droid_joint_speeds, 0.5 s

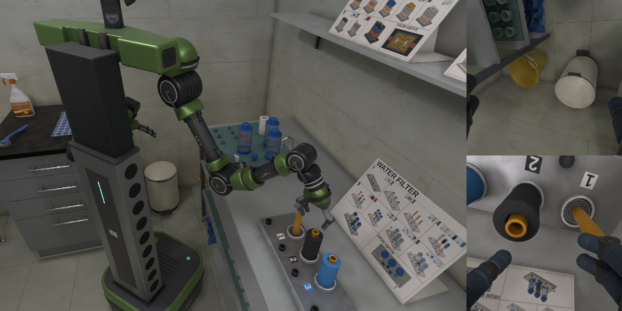R joints 95 28 107 -4 -94 -159, 44 -780 187, 18 -7 -98, 41 91 1, 66, tips 0 -42 145, 12 41 146, -12 40 146. L joints 6 -32 144 -23 -109 -64, 299 255 37, 41 -17 -90, -51 78 -37, 126, tips 0 75 145, 12 -74 147, -12 -74 147. Torso joints 628. Base. Camera -690 -846 883, 74 38 -56, 48 -88 4

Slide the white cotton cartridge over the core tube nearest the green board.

[-0.41, -0.19, 0.43, -0.05, -0.25, -0.02, 0.47, 0.000, 0.000, 0.000, 0.000, -0.001, 0.002, 0.000, 0.001, 0.002, 0.00, 0.00, 0.00, 0.00, 0.00, 0.00, 0.00, 0.000, 0.000, 0.000, 0.000, 0.000, 0.000, 0.000, 0.000, 0.000, 0.000, 0.000, 0.000, 0.000]
